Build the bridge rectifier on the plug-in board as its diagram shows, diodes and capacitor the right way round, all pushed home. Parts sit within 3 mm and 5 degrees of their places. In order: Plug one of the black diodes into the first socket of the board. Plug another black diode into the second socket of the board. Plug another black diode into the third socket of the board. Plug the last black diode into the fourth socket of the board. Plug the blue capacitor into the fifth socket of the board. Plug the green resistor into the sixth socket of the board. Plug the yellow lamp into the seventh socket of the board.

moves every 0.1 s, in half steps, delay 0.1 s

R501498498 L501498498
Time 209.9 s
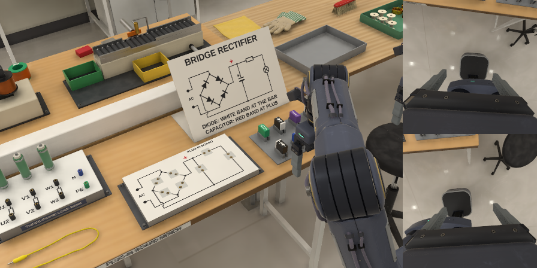C540 R621689479500600500586500551110e676618424 L549685434500600500586500551110e538618356

B502502500
B507507500
B515513499
B522519499
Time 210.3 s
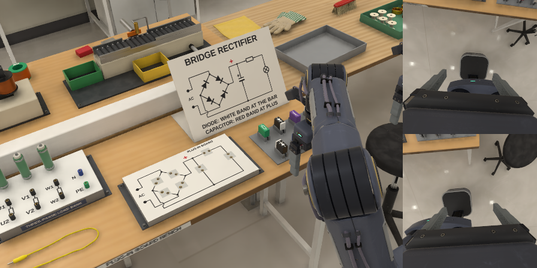C540 R618689480500600500586500551110e671618425 L546684435500600500586500551110e534618358

B528525499
B534531499
B538535499
B543538498
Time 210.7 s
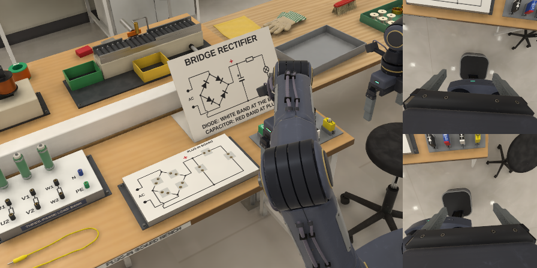C540 R602689485500600500586500551110e659618429 L529685440500600500586500551110e521618362

B547542498
B549544498
B549544498
B551545498
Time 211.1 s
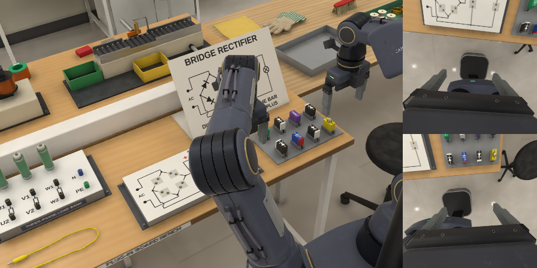C540 R572689495500600500587500550110e626618439 L500685450500600500587500550110e488618373

B550544498
L499500497 B547542498
B542538499
B538535499
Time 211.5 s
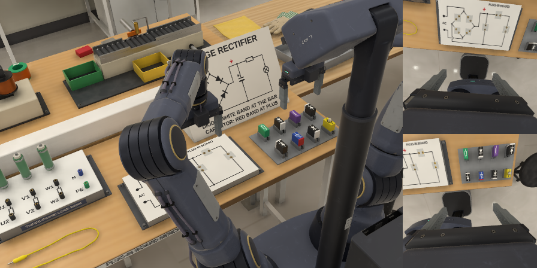C540 R548689503500600500587500550110e606618446 L476685458500600500587500550110e467618380

B534531499
R501500498 B528525499
B522519499
B514513499
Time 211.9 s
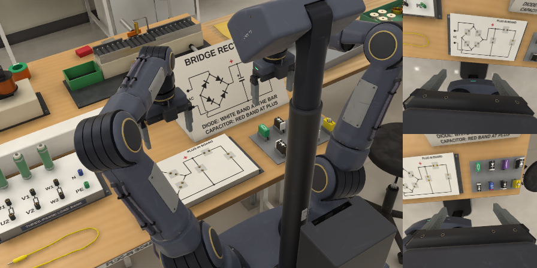C540 R529689509500600500587500549110e584618453 L457685465500600500587500549110e445618388

B508507500
hold
hold
hold
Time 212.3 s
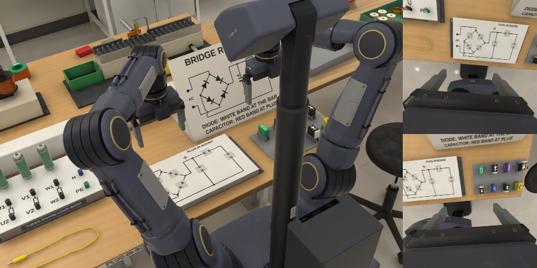C540 R528689510500600500587500549110e581618454 L455685465500600500587500549110e443618388

hold
hold
hold
hold
R508510502500500500460 L483498481
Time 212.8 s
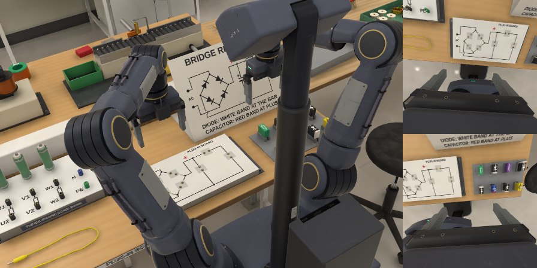C540 R528689510500600500587500549110e581618454 L455685466500600500587500549110e443618389

R516524503500500500460 L464498460
R524538505500500500460 L443500439
R531552510 L426500424
R536568513500500500460 L419498419
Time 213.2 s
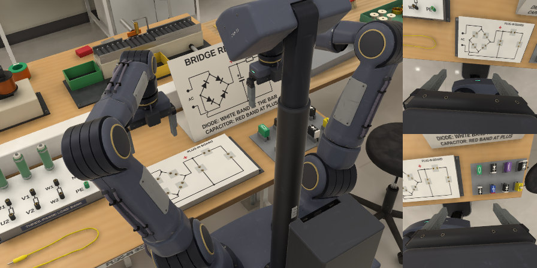C540 R531694511500600500587500549103e581618454 L447685458500600500587500549110e443618380

R538582514500500500460 L419498419
R534592512502500501468 L418498418
R531596509 L418500416
R523590507 L420500417
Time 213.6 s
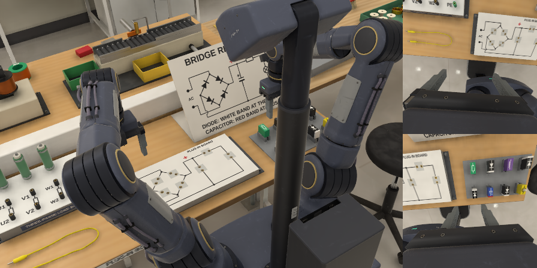C540 R539714515500600500587500549043e580619460 L427685438500600500587499549110e449620362

R516580503 L419498419
R508564502 L419498420
R504554500 L422498422
R503540499 L437498434
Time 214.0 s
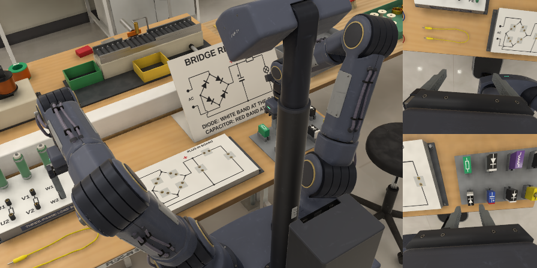C540 R542731516500600500587500549043e577622469 L409685421501600500587499549110e454620357

R503528499 L455498451
R501514498 L476500475
R501502498500500500500 L493500492
hold
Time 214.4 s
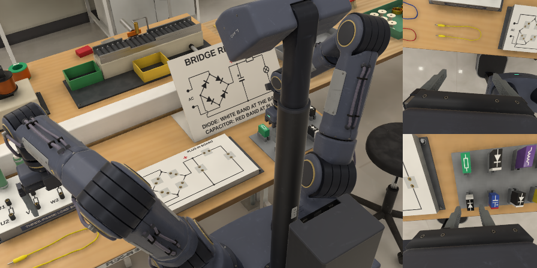C540 R542737516500600500587500549043e576623471 L400685412500600500587500549110e455620357

hold
hold
hold
L503498499
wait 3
R503514499
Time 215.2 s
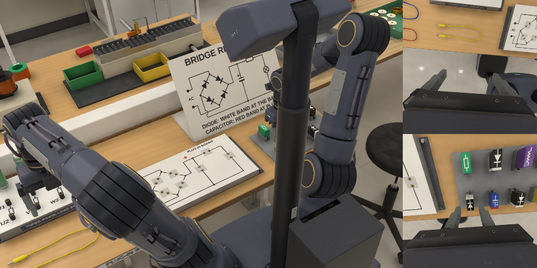C540 R542737516500600500587500549043e576623471 L401685413500600500587500549110e455620357

R502532501
R501542498
R501542498
R501532498
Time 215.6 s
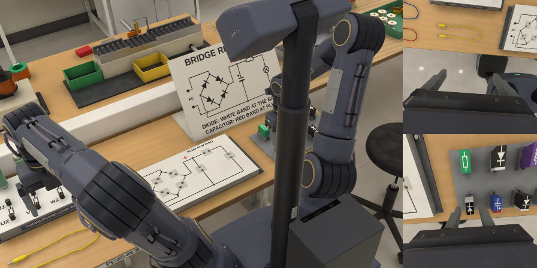C540 R542743516500600500587500549043e575625476 L401685413500600500587500549110e455620357

R501520498
R501510498
hold
hold
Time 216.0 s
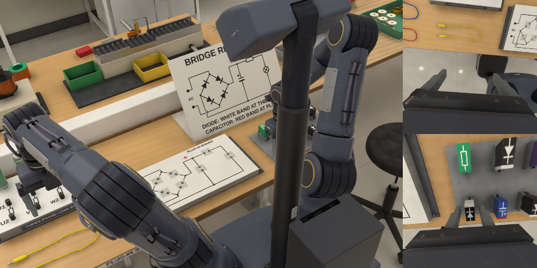C540 R542748516500600500587500549043e573627480 L401685413500600500587500549110e455620357

R500498500500500500460
R500498500500500500460
R501500498500500500460
hold
hold
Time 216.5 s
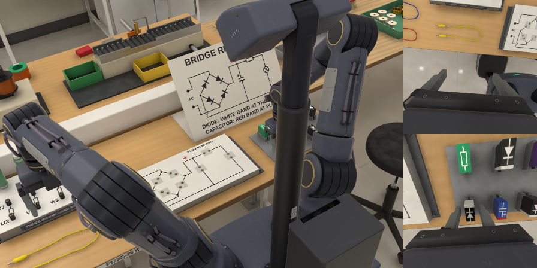C540 R542748516500600500587500549042e573627480 L401685413500600500587500549110e455620357

R501498498500500500473
hold
hold
R501496498
R501486498
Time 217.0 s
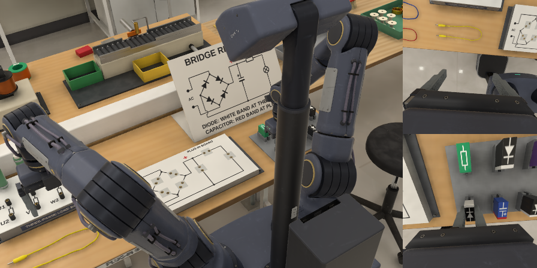C540 R542748516500600500587500549019e573627480 L401685413500600500587500549110e455620357

R501472498
R503456499
R501450498
R501466498
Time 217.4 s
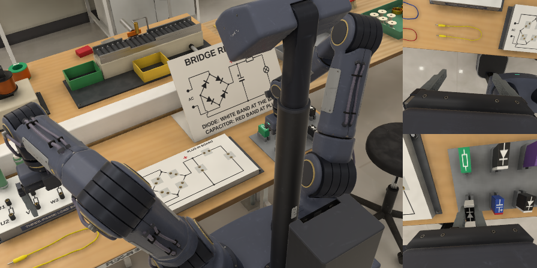C540 R543741516500600500587500549019e576624473 L401685413500600500587500549110e455620357

hold
hold
hold
hold
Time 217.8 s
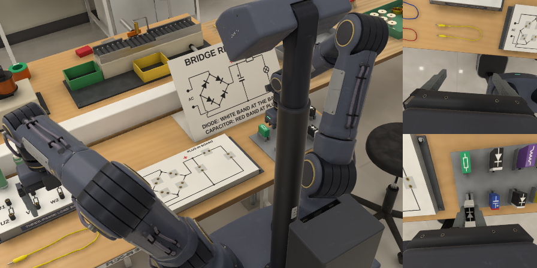C540 R542738516500600500587500549019e576623472 L401685413500600500587500549110e455620357

R498486499500502500500
R495472497500506500500
R479464492500512500500
R458464486500518500500
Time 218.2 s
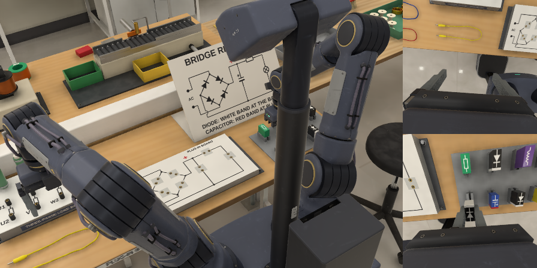C540 R541734515500600500589500546019e576622470 L401685413500600500587500549110e455620357

R434472479500520500500 L501498498
R417484473500518500500
R399494469500518500500
R390498466500520500500
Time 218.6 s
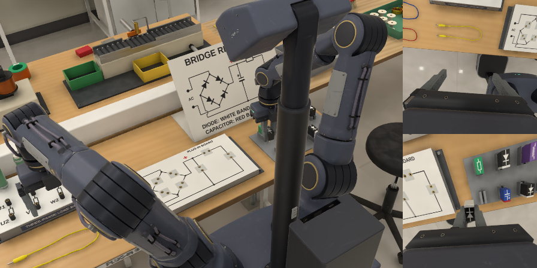C540 R525729511500600500594500533019e570622472 L401685412500600500587500549110e455620356

R390498466500520500500
R389500464501520503500
R387500463501520503500e431514529
R389498464499520502500
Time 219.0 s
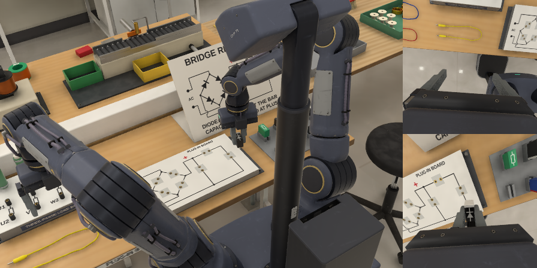C540 R500729504501600500598499518019e555624479 L400685413500600500587500549110e455620356

R390498466500520500500
R390498466500520500500
R392500466501520503500
R392500466501520503500
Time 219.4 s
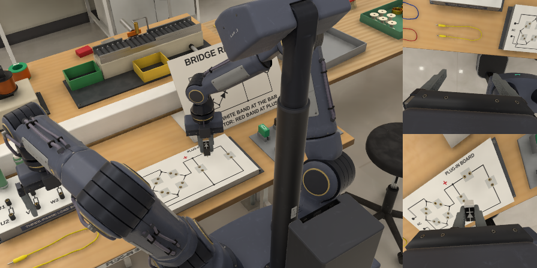C540 R478729497501600500600499505019e541628481 L400685413500600500587500549110e455620356

R394498466499520502500
R401500470499520502500
R415504474502520501500
R427508476502520501500
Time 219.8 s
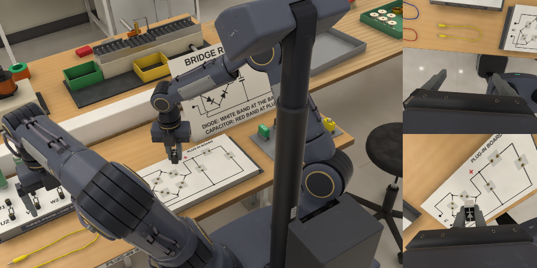C540 R452730489501600499599499487019e518635478 L400685412500600500587500549110e455620356

R443518481501516503500
R461526488499514502500
R481526493499510502500e476522504
R495522497e490514506
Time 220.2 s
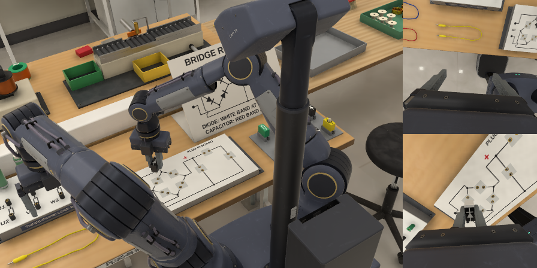C540 R440734486501600499597499475019e509641476 L400685412500600500587500549110e455620356

R500514500e494508504
Re497504501
hold
hold
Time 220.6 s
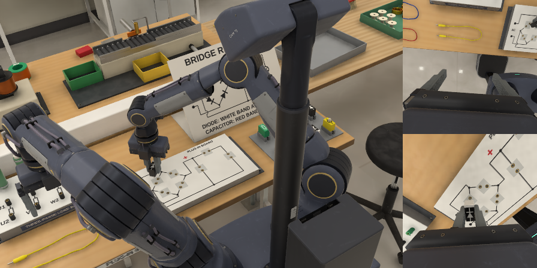C540 R440737486500600500597500474019e509642477 L400685412500600500587500549110e455620356

hold
hold
R504498500
hold
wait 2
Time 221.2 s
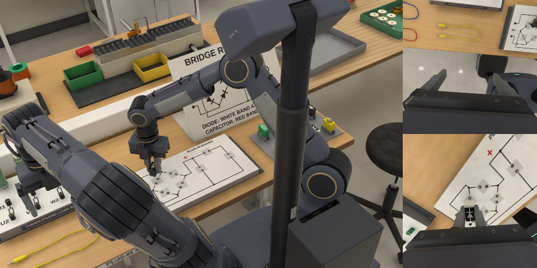C540 R440737486500600500597500474019e509642477 L400685412500600500587500549110e455620356

R505512498
R505524498
R504524500
R503520499
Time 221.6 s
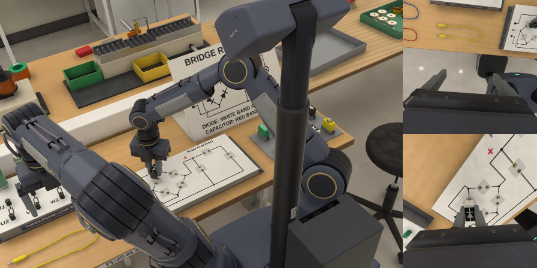C540 R440741486500600500597500474019e508643477 L400685412500600500587500549110e455620356

R503514499
R503508499
R503510499
R503512499
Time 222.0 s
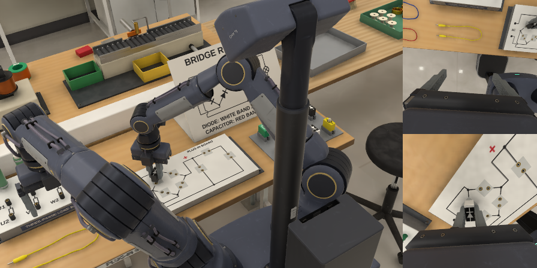C540 R440744486500600500597500474019e507644477 L400685412500600500587500549110e455620356

R503508499
R504504500501502498500
hold
hold
